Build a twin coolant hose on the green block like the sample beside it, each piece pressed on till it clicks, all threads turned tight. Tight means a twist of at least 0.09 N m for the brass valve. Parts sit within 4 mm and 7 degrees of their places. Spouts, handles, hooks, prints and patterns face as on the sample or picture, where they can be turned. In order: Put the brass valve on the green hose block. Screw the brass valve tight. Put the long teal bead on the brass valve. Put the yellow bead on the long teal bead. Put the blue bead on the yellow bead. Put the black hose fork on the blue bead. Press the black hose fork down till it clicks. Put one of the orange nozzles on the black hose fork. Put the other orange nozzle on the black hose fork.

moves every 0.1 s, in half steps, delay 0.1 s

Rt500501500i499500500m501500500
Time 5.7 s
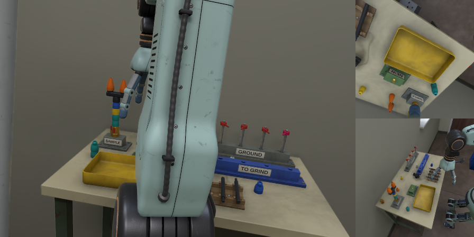C518 R485549421500600499401500511142t500418647i571541647m429541647e503470338

R500492500t500512500i490494500m510494500
R500482500
R500482500t500511499i491495499m509495499
Rt500507499i491495499m509495499
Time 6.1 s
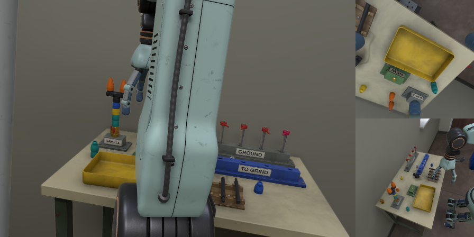C518 R485547421500600499401500511124t500430647i561535647m439535647e503470337

R500498500t500506500i490495500m510495500
Rt500505500i490494500m510494500
Rt500506500i489494500m511494500
Rt500507500i490494500m510494500
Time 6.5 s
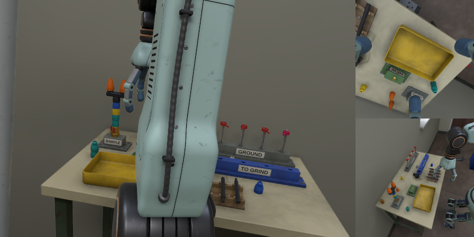C518 R485546421500600499401500511101t500438647i549529647m451528647e503470337

Rt500508500i490494500m510494500 B502501500
Rt500508500i490494500m510494500 B505502500
Rt500508500i490494500m510494500 B507502499
Rt500509500i490494500m510494500 B509503499
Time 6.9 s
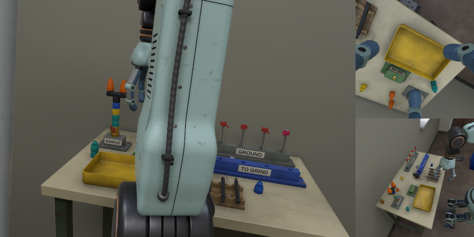C518 R485546422500600499401500511077t500447646i537522647m463522647e503470339

Rt500510500i490494500m510494500 B509503499
Rt500512500i490494500m510494500 B508503499
Rt500512500i494497500m506497500 B507502500
Rt500512500i496497500m504497500 B505502500
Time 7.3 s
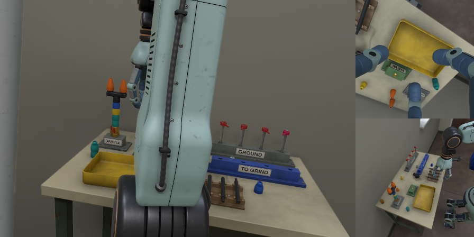C518 R484546426500600499401500512051t500461647i526515647m474515647e502470343

Rt500512500i497498500m503498500 B503501500
Rt500503499i494497498m506497498
Rt500512496i481489492m519489492
Rt500504499i496498499m504498499 B500500500
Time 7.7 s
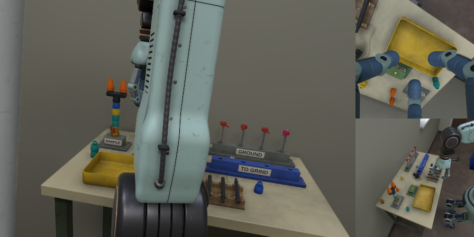C518 R484546427500600499401500512033t500471645i519511645m481511645e502470344

Rt500515495i486492493m514492493 B501500500
Rt500498502i509505504m491505504 B502501500
hold
B502501499
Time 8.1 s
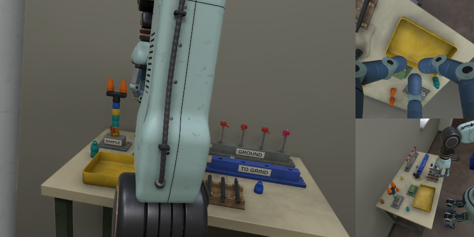C518 R484546428500600499401500512026t500476645i517510645m483510645e502470344

B503501499
B503501500
B503501500
B503501500
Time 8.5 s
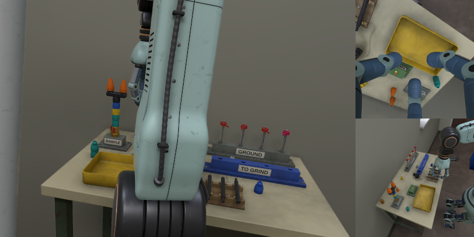C518 R484546429500600499401500512035t500474646i522513646m478513646e502470346

B503501500
B504501500
B504501499
B504501499
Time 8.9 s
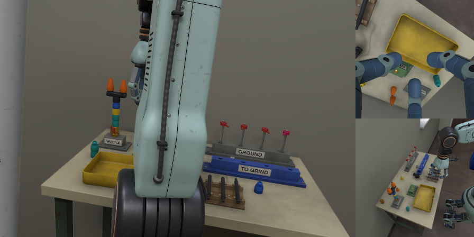C518 R483546431500600499401500512035t500474646i522513646m478513646e501470347

B504502500
B505502500
B505502500
B505501499
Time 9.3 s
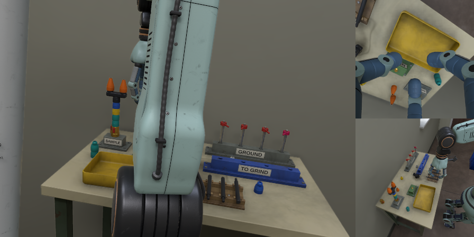C518 R483546433500600499401500512035t500474646i522513646m478513646e501470349

B505501499
B499500500
hold
hold
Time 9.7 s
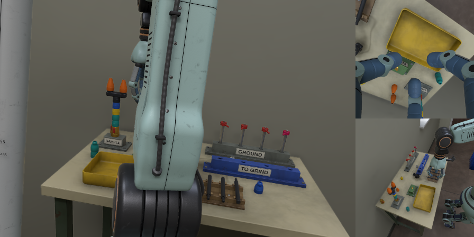C518 R483546433500600499401500512035t500474646i522513646m478513646e501470350

hold
hold
hold
hold
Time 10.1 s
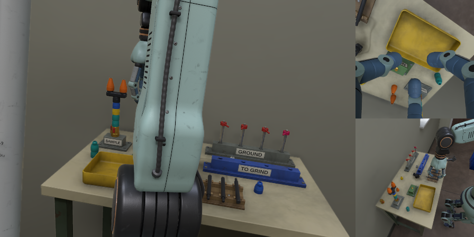C518 R483546433500600499401500512035t500474646i522513646m478513646e501470350

hold
hold
hold
hold
hold
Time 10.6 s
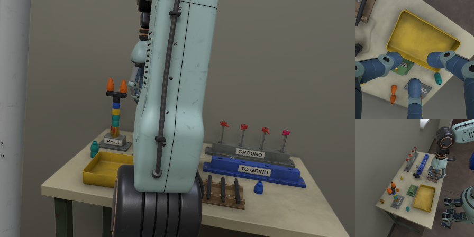C518 R483546433500600499401500512035t500474646i522513646m478513646e501470350

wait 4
B499500500
B496499500
B495498500
B495498501
B501500500
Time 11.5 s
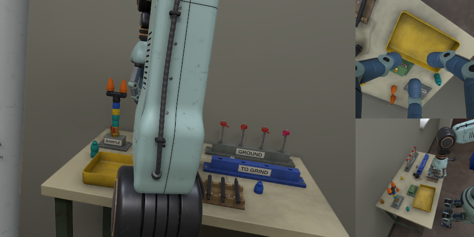C518 R483546431500600499401500512035t500474646i522513646m478513646e501470348

R499500490498508498500
R496502480494516499500
R494500462490524497500
R494498448488530497500
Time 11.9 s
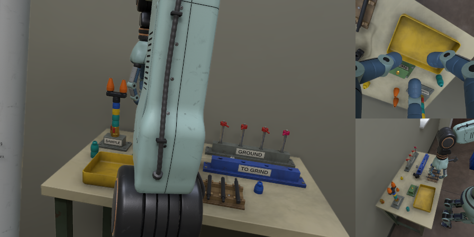C518 R483547429501600496402502520035t500474646i522513646m478513646e502470347

R495500450488534497500
R495502454488534497500
R495500450486534500500
R495500450486534502500
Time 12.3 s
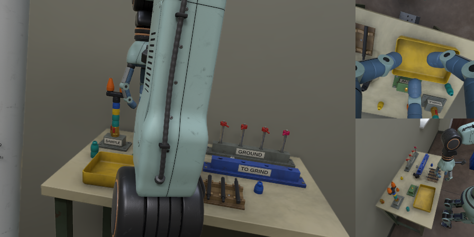C518 R482546418501599487410507544036t500474646i522513646m478513646e503470342

R495500458488528501500
R497500468492520501500
R496500482494512501500
R499500494
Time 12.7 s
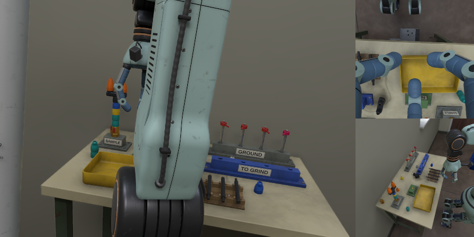C518 R481546409498598480420510559036t500474646i522513646m478513646e504470339

hold
hold
hold
R500492500e500492500
R500476502e500478500
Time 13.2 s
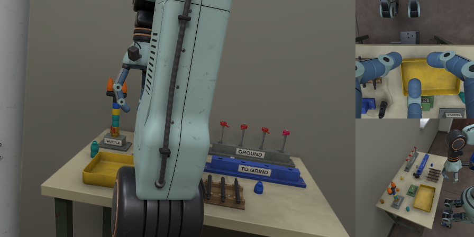C518 R481546408497598479420511560036t500474646i522513646m478513646e504469339

R500460502e500464498
R500450502502500500500e500458498
R500448502e500456498
R500452502e498454500
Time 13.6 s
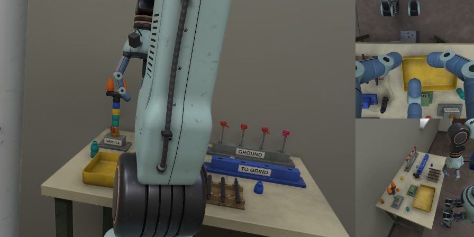C518 R481537409498598480420510560036t500474646i522513646m478513646e504461338

R500456502e498454502
R500460502e498454502
R500464500e498454502
R500476498e496454504
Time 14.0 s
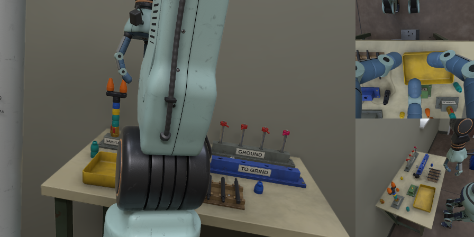C518 R481527409498598480420510560036t500474646i522513646m478513646e503451338

R500492498498500500500e498472504
R500502498
hold
hold
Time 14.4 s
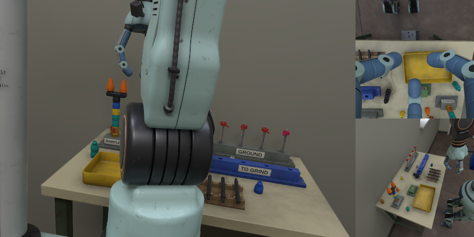C518 R481526409497598479420511560036t500474646i522513646m478513646e503447339

hold
hold
B500503500
B499508500
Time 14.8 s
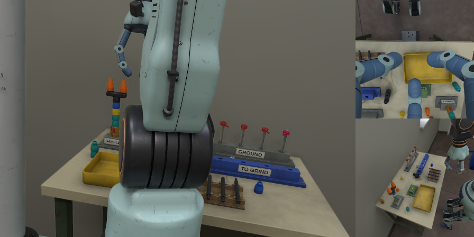C518 R481525409497598479420511560036t500474646i522513646m478513646e503447339

B499513500
B499518500
B499523500
B499528501
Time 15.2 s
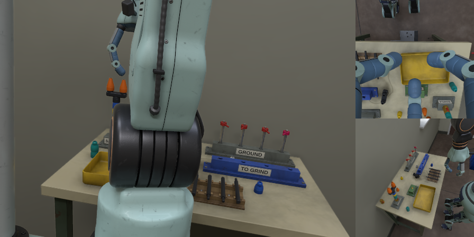C518 R474525409497598479420510560036t500474646i522513646m478513646e495447339

B498532501
B498534500
B498534500
B498536500
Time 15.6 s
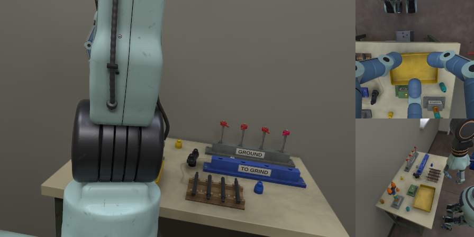C518 R460525410498598479420511560036t500474646i522513646m478513646e481447340

B498536501
B498535501
B498533500
B499529500
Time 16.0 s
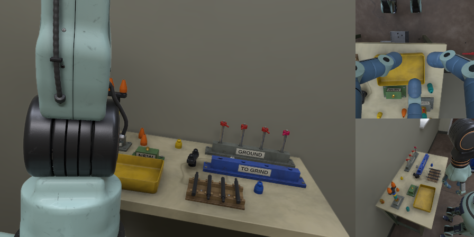C518 R444525411498598479420511559036t500474646i522513646m478513646e466447341

B499526500
B499522501
B499517500
B499512500
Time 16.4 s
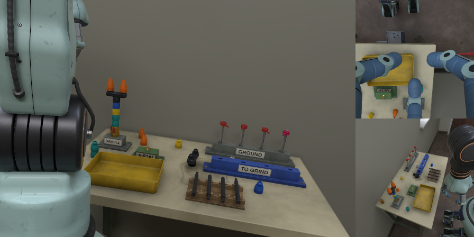C518 R434525412498598479420511559036t500474646i522513646m478513646e456447342

B499506500
hold
hold
hold
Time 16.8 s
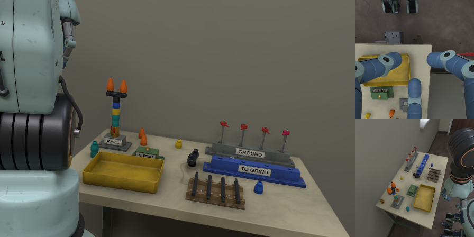C518 R431525412498598479420511559036t500474646i522513646m478513646e454447342

hold
hold
B501502500
B503507500
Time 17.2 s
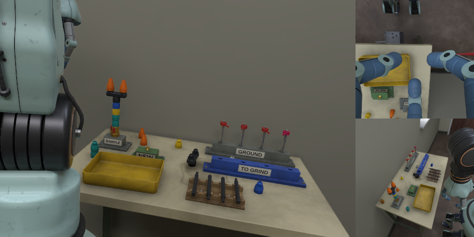C518 R432525412498598479420511559036t500474646i522513646m478513646e454447342

B506514500
B510522501
B513528501
B514530501
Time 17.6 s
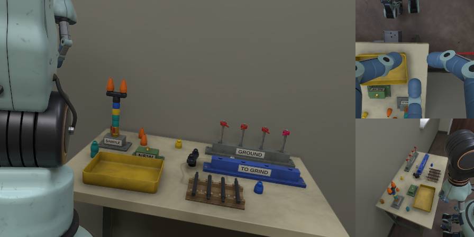C518 R425525415497598480420510559036t500474646i522513646m478513646e446447347

B514532500
B514531500
B513529501
B511525501
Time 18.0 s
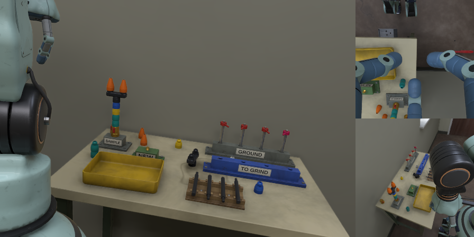C518 R412525423498598479420511559036t500474646i522513646m478513646e433447354

B509520501
B506512500
B502505500
hold
